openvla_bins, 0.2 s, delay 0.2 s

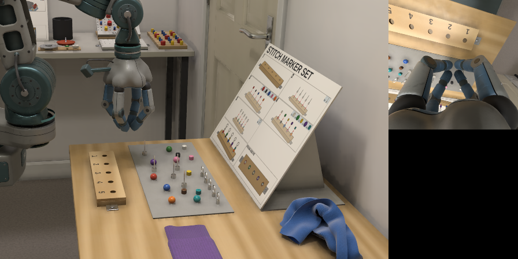R -156 -16 1412, -3 94 34, 31 -31 90, 13, tips 0 -15 156, 17 0 156, 0 16 156, -17 0 156. Base. Camera 580, 4 -94 -34

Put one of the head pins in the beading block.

135 133 145 129 138 131 24 128 124 130 134 128 131 128 134 131 122 128 131 128 128 128
